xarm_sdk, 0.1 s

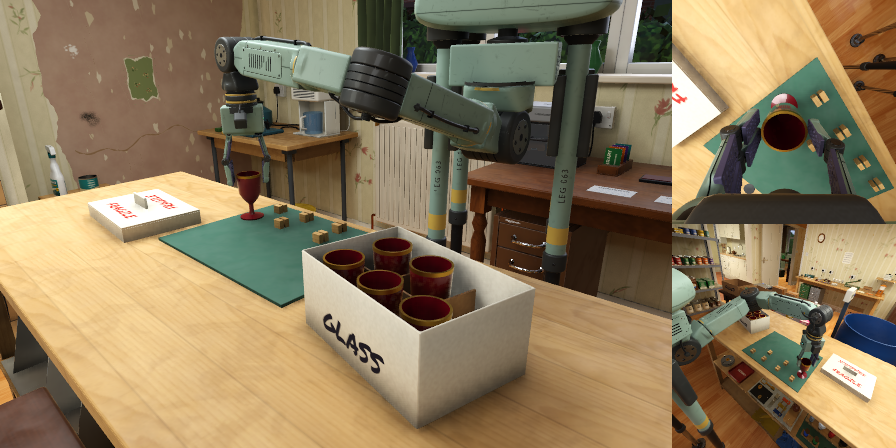R 420 -479 961, 0 0 -100, -53 85 0, 61. Base. Camera 1253 134 1208, -85 -41 -34, -43 90 -3
arm.set_servo_cartesian([420.2, -479.3, 960.9, -179.9, -0.1, -147.9])
arm.set_gripper_position(430)
base.move(0.0, 0.0, 0.0)

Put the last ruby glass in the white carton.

arm.set_servo_cartesian([420.2, -479.3, 960.9, -179.8, 0.0, -147.9])
arm.set_gripper_position(333)
base.move(-0.1, -0.2, 0.0)
